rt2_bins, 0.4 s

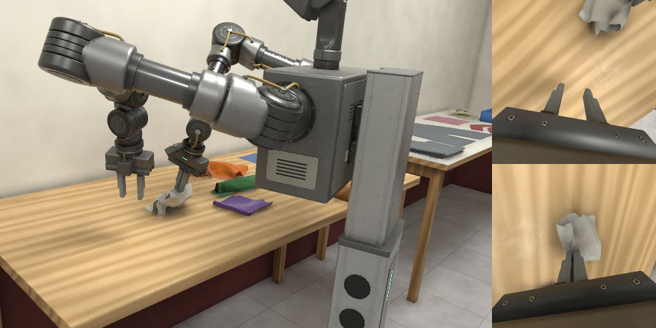R 465 -8 880, 31 0 -95, 95 0 31, 2. L 469 202 922, 10 -18 -98, -94 -34 -4, 37. Base. Camera -280 1061 1346, 42 -86 -28, -89 -46 7

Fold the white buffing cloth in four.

0 105 128 108 129 106 128 246 128 128 128 128 128 128 170 128 128 128
